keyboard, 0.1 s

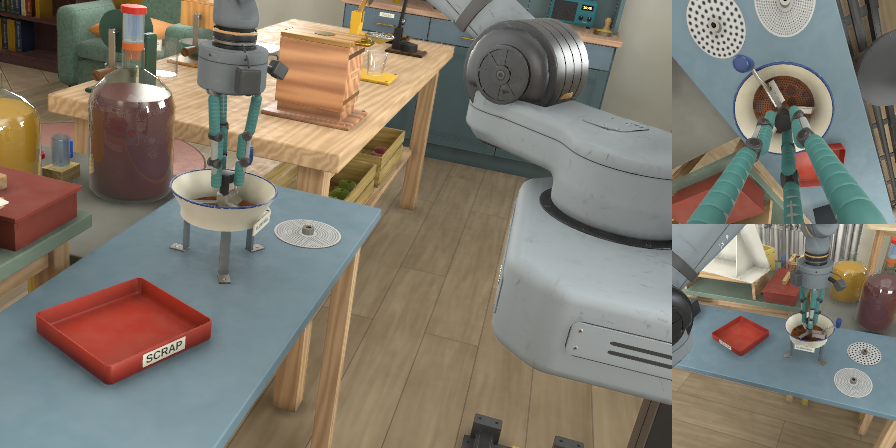R -122 407 1095, 0 100 0, 100 0 -4, 26. Camera 550, 5 39 92, 99 -12 0

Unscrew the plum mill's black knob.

> q7 x25
